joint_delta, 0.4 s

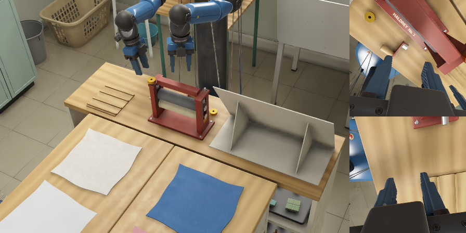R joints 10 1 109 13 -108 -74, 444 -234 142, 7 20 -98, 93 -37 -1, 41. L joints -30 31 84 1 -111 44, 537 -56 228, 3 -4 -100, 22 -97 5, 50. Torso joints 844. Base. Camera 1963 204 1342, -71 -15 -69, -14 99 -7

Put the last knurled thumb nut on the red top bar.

R500500500499500500500 L557390546492569709501 B500500500
